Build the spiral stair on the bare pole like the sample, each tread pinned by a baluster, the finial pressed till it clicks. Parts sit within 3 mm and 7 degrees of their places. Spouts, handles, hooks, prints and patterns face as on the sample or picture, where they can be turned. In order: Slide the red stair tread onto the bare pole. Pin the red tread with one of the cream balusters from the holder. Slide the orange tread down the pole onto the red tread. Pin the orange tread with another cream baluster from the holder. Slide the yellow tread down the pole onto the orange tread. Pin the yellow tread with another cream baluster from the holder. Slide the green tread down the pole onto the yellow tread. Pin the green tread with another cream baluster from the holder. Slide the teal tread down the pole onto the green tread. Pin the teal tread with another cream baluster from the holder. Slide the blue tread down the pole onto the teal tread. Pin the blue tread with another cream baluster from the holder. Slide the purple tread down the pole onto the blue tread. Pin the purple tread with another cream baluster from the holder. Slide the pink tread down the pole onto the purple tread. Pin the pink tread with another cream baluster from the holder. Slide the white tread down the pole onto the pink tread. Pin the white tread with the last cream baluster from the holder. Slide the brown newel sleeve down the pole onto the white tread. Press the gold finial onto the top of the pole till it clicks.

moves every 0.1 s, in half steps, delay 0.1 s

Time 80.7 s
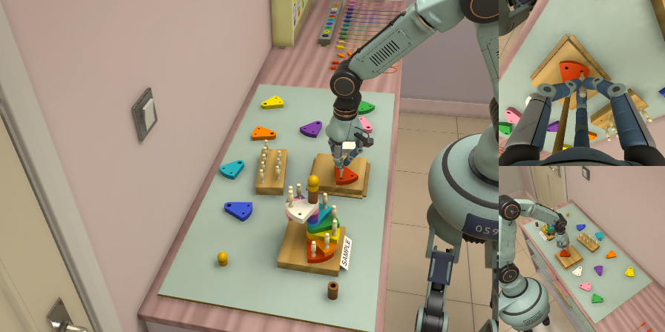C538 R548715527500600500400500496005t500491646i510505646m490505646e609595507

R500518500
R500522500
R500522500
R500522500
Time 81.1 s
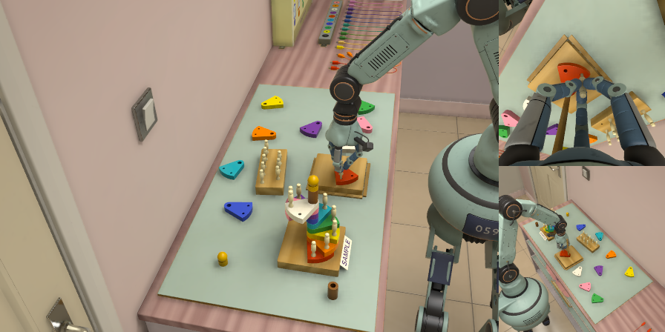C538 R548719527500600500400500496005t500491646i510505646m490506646e607596507

R500520500
R500518500
hold
hold
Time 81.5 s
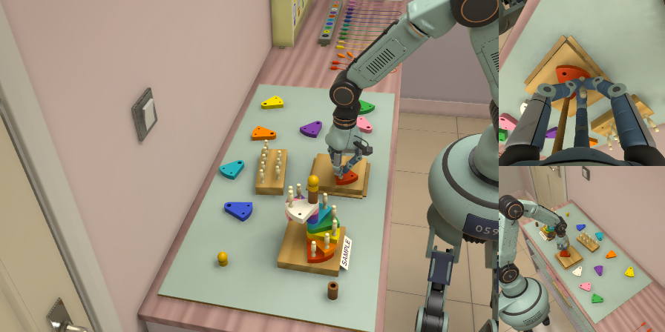C538 R548721527500600500400500496005t500491646i510505646m490506646e605597507

R502508501
hold
Rt500510495i486492492m514493492
R500506500t500503499i495497498m505498498
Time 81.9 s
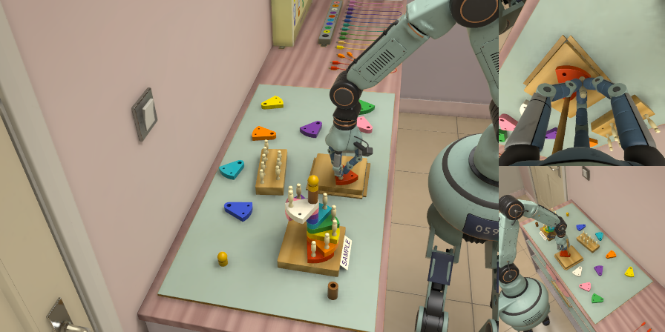C538 R548722527499600500400499496006t500491646i510505646m490506646e605597507

Rt500499500i501500500m499500500
Rt500497500i503502500m497501500
Rt500495500i504503500m496502500
Rt500493500i505503500m495503500
Ri503502500m497502500
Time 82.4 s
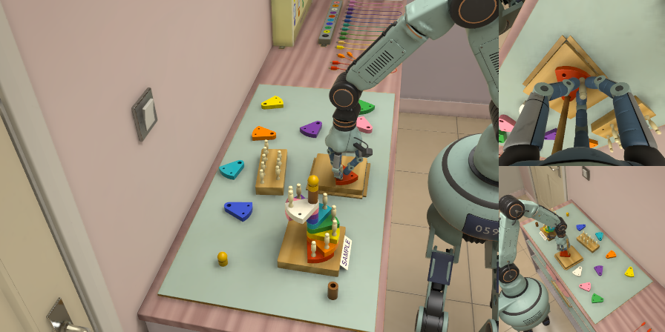C538 R548723527500600500400500496012t500488646i513507646m487507646e605597507

Rm499501500
hold
hold
R500484500t500487500i511507500m489507500
R500466500t500485500i513508500m487508500
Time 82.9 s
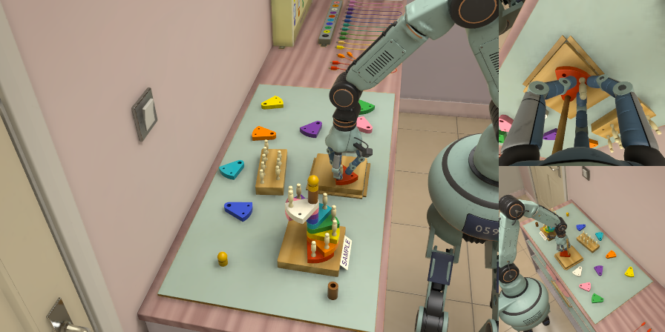C538 R548723527500600500400500496020t500482646i515509646m484509646e605597507

R499446502500502500500
R493432502500506500500t500495500
R478432508500522500500
R459440518500540500500
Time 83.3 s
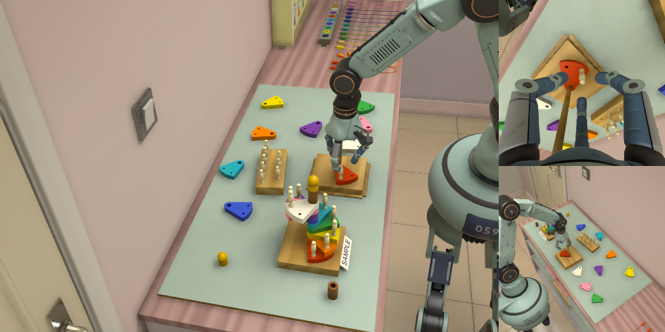C538 R548714527500600500400500497048t500468646i527516646m473516646e611594506

R439460535500560500500
R427482553501574498500
R434506573498580499500
R450524588500582500500
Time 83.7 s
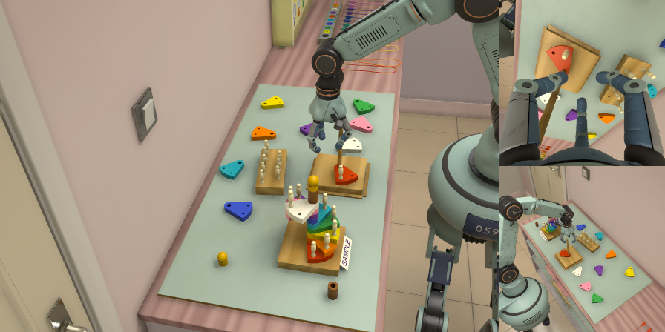C538 R535703534500600500408500539050t500467646i528517646m471517646e606596510

R478536601502582501500
R504540608502582501500
R524540609500584503500
R536538606502582501500
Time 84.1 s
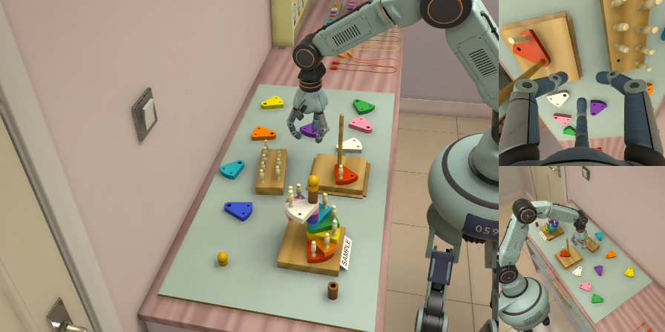C538 R529709555501600500448501586050t500467646i528517646m471517646e596603522

R545536603500582500500
R546536601500582500500
R544534591502576501500
R537528581503568500500
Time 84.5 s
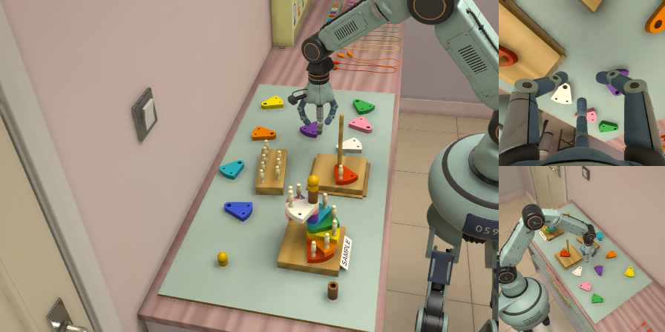C538 R538717578501600499509501600050t500467646i528517646m471517646e594606535

R528518557501550498500
R519512537500530500500
R509506518502514501500
R503502505
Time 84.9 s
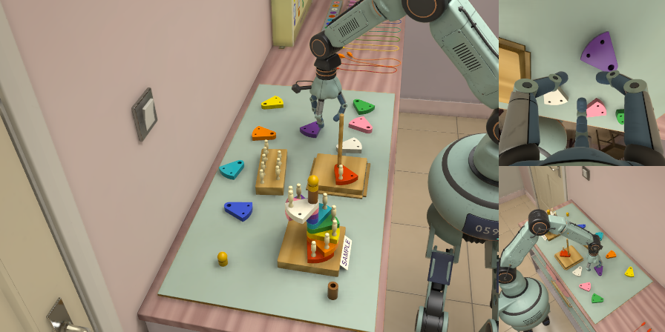C538 R544722590501600499544501590050t500467646i528517646m471517646e595609543

hold
hold
B499500501
B496501507
B491503518
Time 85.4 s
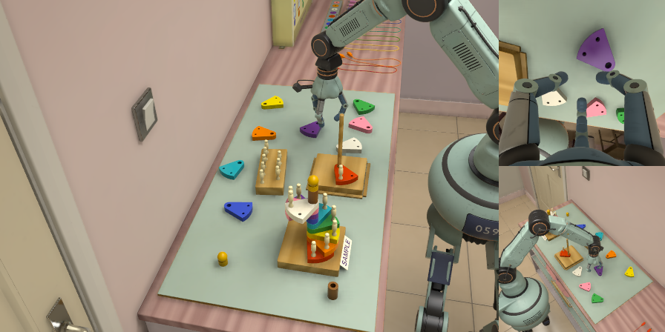C538 R544722592500600500548500588050t500467646i528517646m471517646e595609543

B484505532
B477507545
B471509556
B467510564
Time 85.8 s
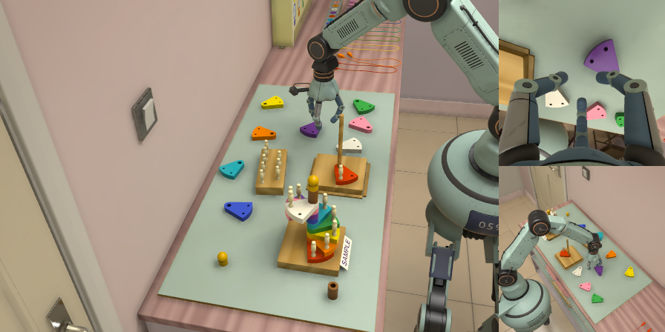C538 R541722588500600500539500592050t500467646i528517646m471517646e595609544

B464510570
B461511574
B462511573
B462510574
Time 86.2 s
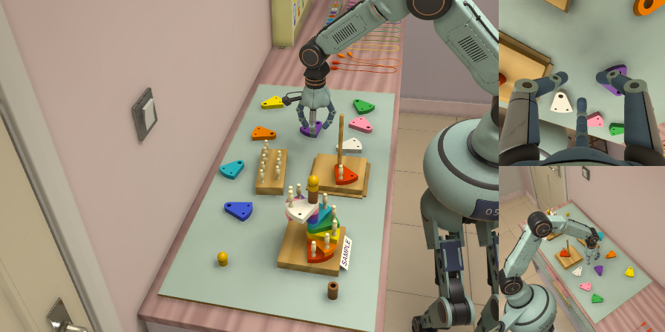C538 R534722578500600500520500598050t500467646i528517646m471517646e596609547

B465509568
B468509561
B473508553
B479506542
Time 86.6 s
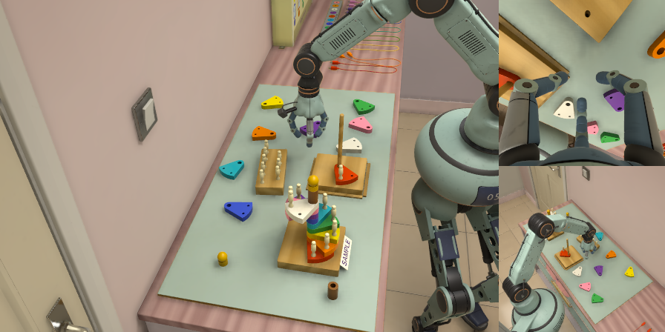C538 R529722567500600500499500600050t500467646i528517646m471517646e596609549

B485505530
B492503517
hold
hold
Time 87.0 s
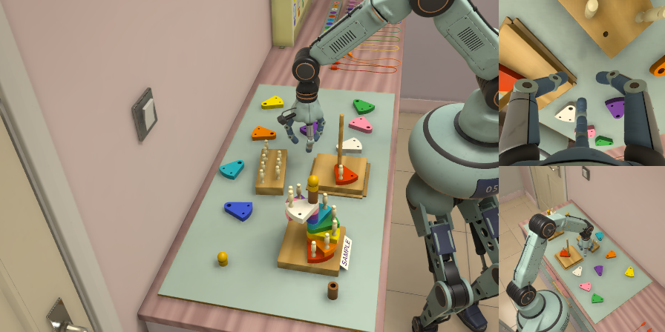C538 R527722562500600500489500599050t500467646i528517646m471517646e596609550

hold
hold
hold
hold
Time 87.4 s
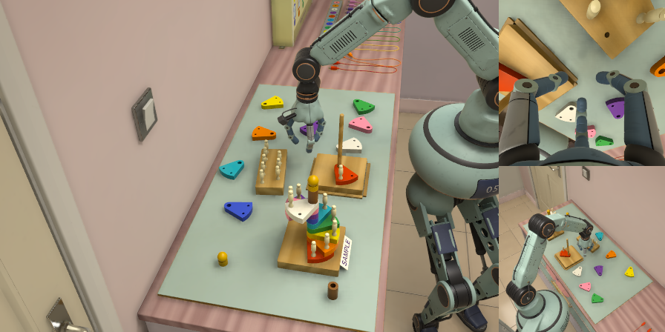C538 R527722561500600500489500599050t500467646i528517646m471517646e596609550

hold
R489500509
R476500522
R458498538
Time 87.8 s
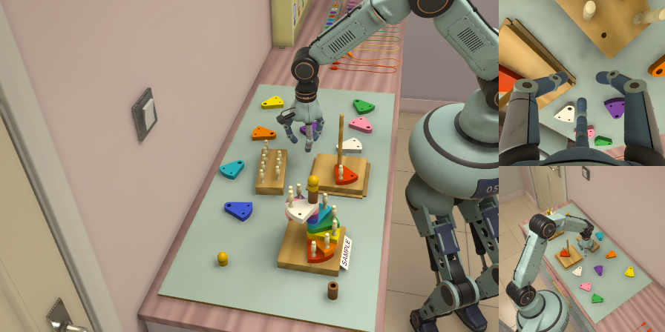C538 R526722563500600500489500599050t500467646i528517646m471517646e596609551

R442498551
R427502562
R418504570
R414508574
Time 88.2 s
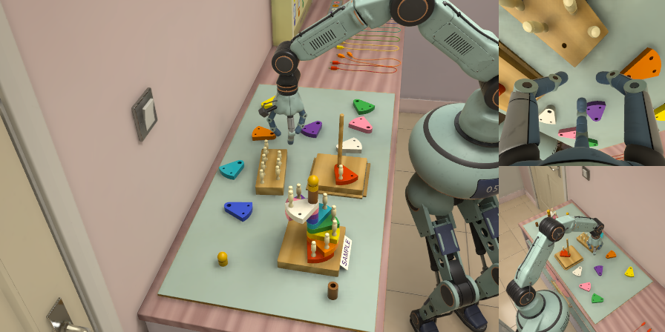C538 R512722574501600499489501599050t500467646i528517646m471517646e588617557

R418512573
R425516565
R435516555
R454514540
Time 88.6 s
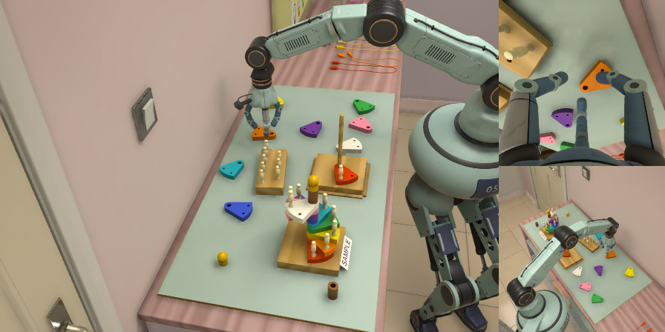C538 R495725589501600499489501599050t500467646i528517646m471517646e576635568

R471512525
R485506511
R495502503500500500500
hold
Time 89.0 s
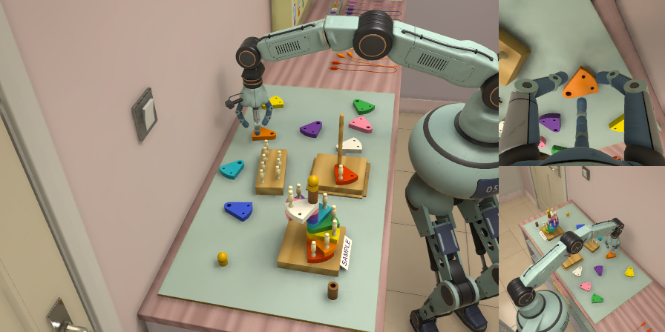C538 R489727594501600499489501599050t500467646i528517646m471517646e571646573

hold
Rt500504500i499499500m492505500
Rm490506501
Rm490506501
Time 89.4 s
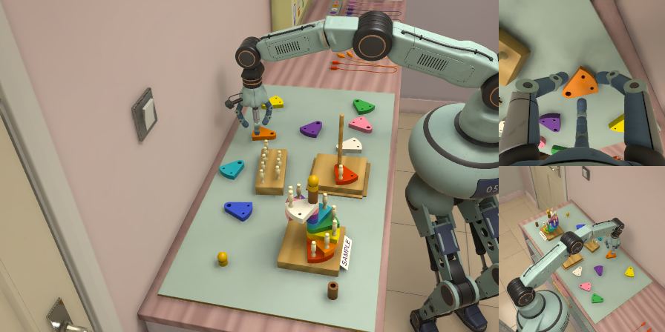C538 R489727594501600499489501599051t500469646i528516646m468519646e571647573

Rm490506501
Rm490506500
Rm490506500
Rm490506499
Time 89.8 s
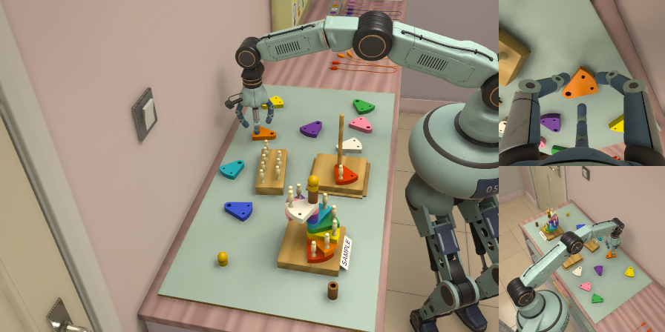C538 R489727594501600499489501599059t500471646i527516646m455526647e571647573

Rm491505499
hold
hold
hold
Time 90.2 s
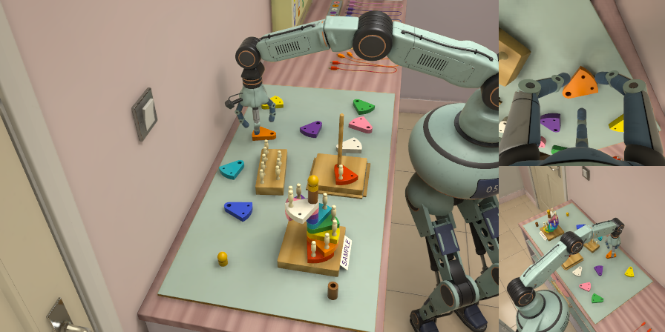C538 R489727594501600499489501599066t500471646i527516646m446531646e571647573

R500510500
R500520500
R500526500
R500526500
R500524500
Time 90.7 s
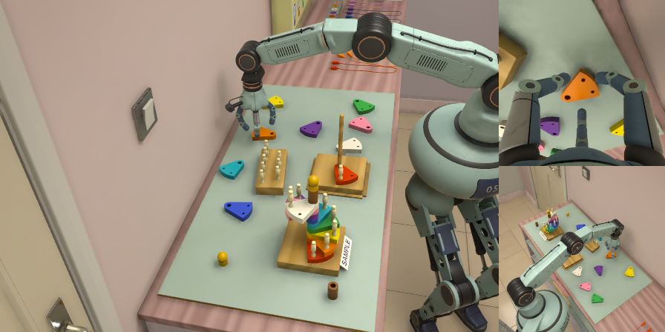C538 R489730594501600499489501599067t500471646i527516646m445532646e570648573

R500520500
R503514500
R503510500
R500504500
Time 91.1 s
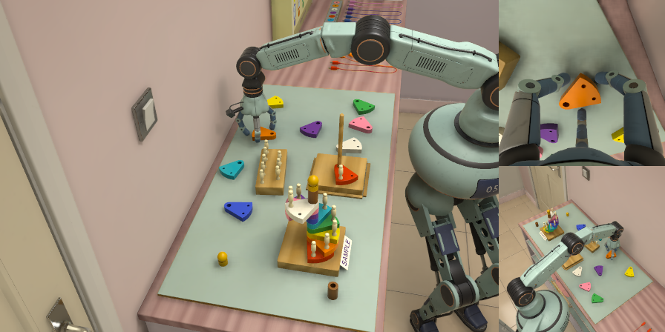C538 R489735594501600499489501599067t500471646i527516646m445532646e570650573

hold
hold
hold
Rt500504500i496498500m505497500
hold
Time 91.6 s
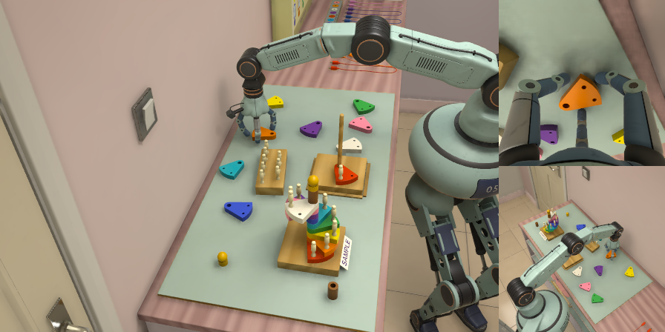C538 R489735594501600499489501599067t500471646i527516646m445532646e570650573

Rt500504500m505497500
Rt500504500i497498500m505497500
Rt500504500i497498500m505497500
Rt500504500i497498500m505497500
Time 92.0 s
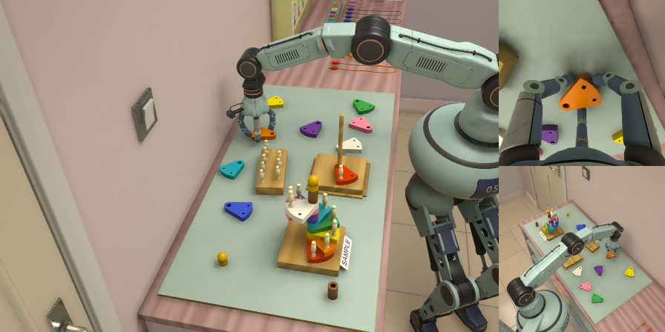C538 R489735594501600499489501599054t500477646i523513646m452528646e570650573

Rt500504500i496498500m505497500
Rt500504500m505497500
Rt500501500i499500500m502499501
Rt500509495i488493494m515492498
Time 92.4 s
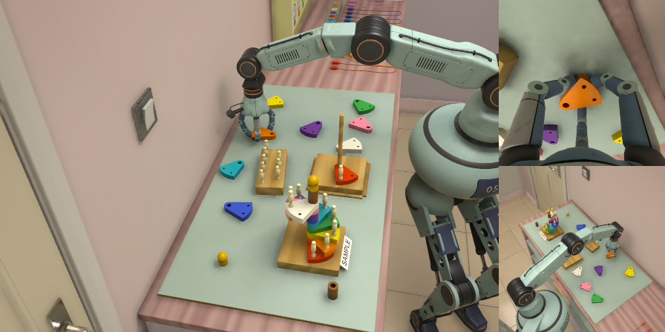C538 R489735594501600499489501599048t500480647i521512647m455526646e570650573

Rt500518490i477486486m528484494
Rt500524486i470482479m536479488
Ri471483481
Rt500522488
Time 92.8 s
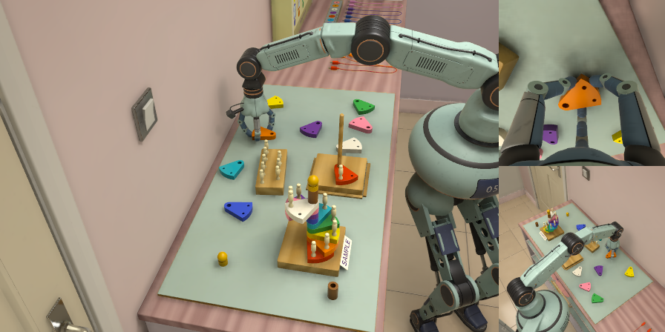C538 R489735594501600499489501599044t500482645i519511645m456525646e570650573

Ri472484482
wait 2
R501484498
R505466497500496500500
R515442489500484500500
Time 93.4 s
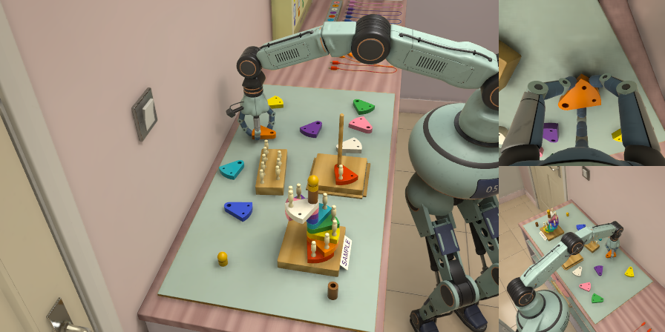C538 R490733594501600499488501599044t500482645i518511645m456525646e570649573

R524422481500470500500
R536410470500450500500
R545402462501432498500
R554404454501418498500
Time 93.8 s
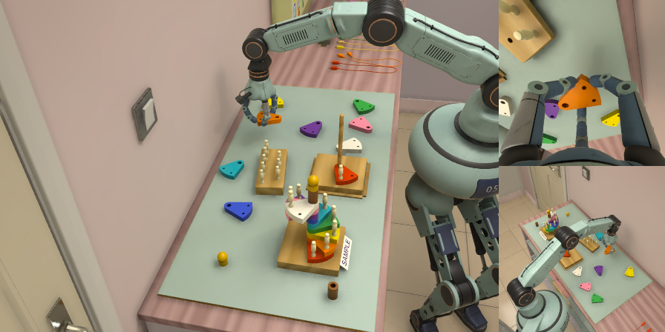C538 R496716589500600499460501592044t500482645i518511645m456525646e576635570

R559410448501412498500
R565416445500408497500
R570422441500408497500
R574432437501408498500
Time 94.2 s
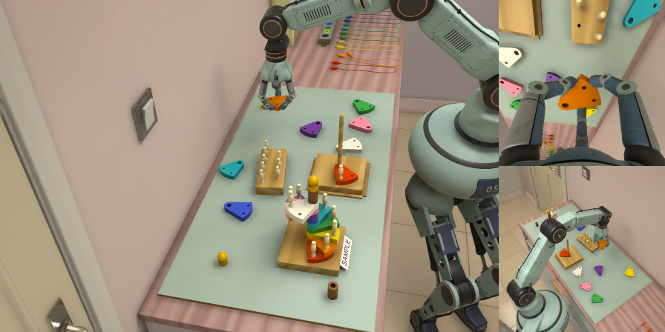C538 R509697578500600500412500548044t500482645i518511645m456525646e589615561

R578438432501408498500
R581444432500410497500
R582450430500408497500
R584458427501406498500
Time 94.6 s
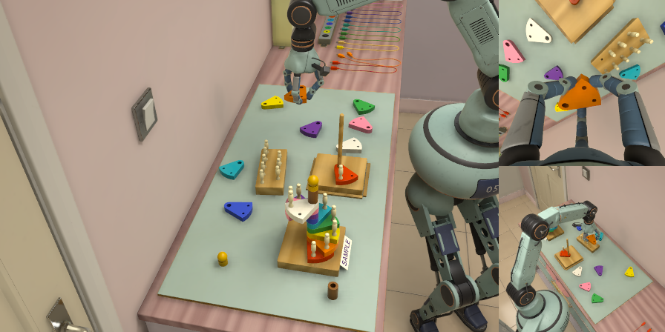C538 R527684564500600501402500481044t500482645i518511645m456525646e607600552

R587466427501408498500
R589472425501410498500
R589478425500410497500
R581490432500420497500
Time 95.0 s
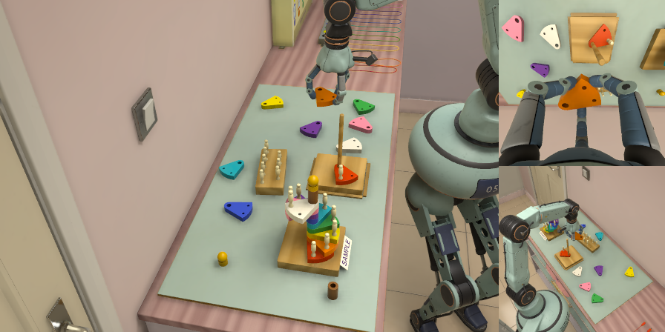C538 R546677548498600501436500423044t500482645i518511645m456525646e628591544

R570500438498430499500
R550508456500450500500
R528512476500472500500
R512510489498486499500t500521489i473485483m536481489
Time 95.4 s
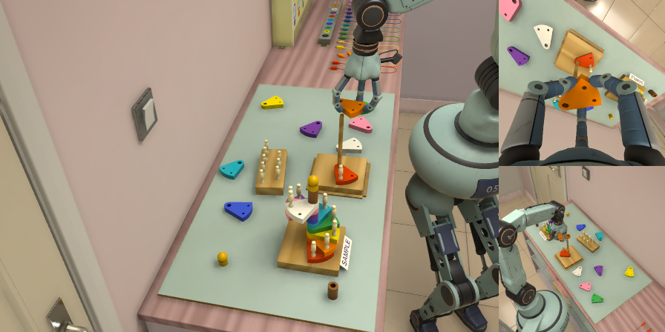C538 R559678537498600501477500403044t500482645i518511645m456525646e642588541

R503504497
hold
hold
R500508500
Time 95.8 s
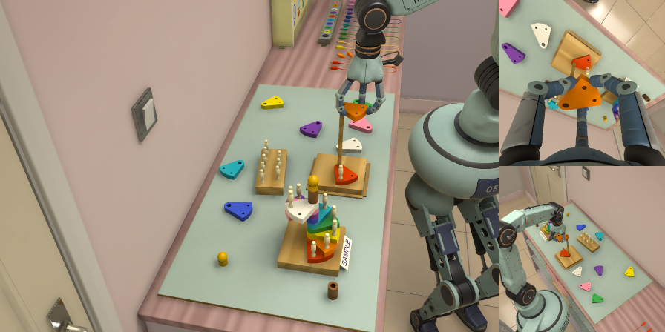C538 R560678536498600500481500402044t500482645i519511645m457525646e643588541

R500518500
R500520500
R500516500
R500514500
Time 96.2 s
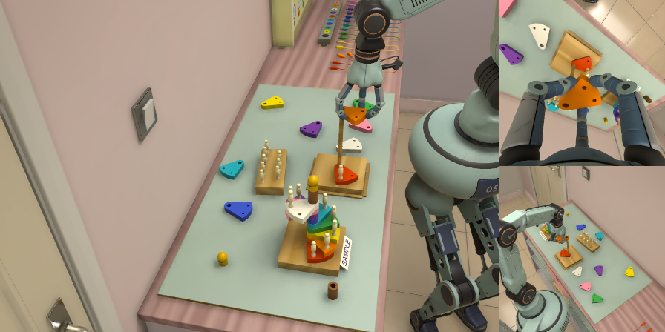C538 R560682536498600500480500402044t500482645i519511645m457525646e642588541

R500516500
R500524500
R500534500
R500550500
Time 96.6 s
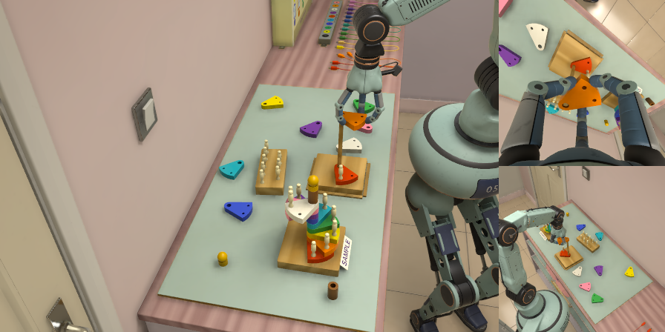C538 R560686536498600500480500402044t500482645i519511645m457525646e641589541

R500566500
R500574500
R500576500
R500576500
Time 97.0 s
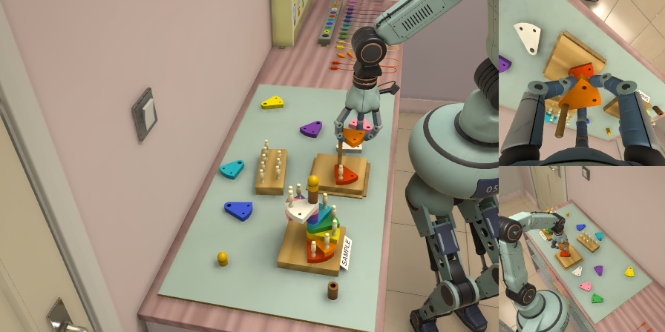C538 R560701536499600500480500402044t500482645i519511645m457525646e634590539

R500574500
R500570500
R502566501
R502554501499498502500
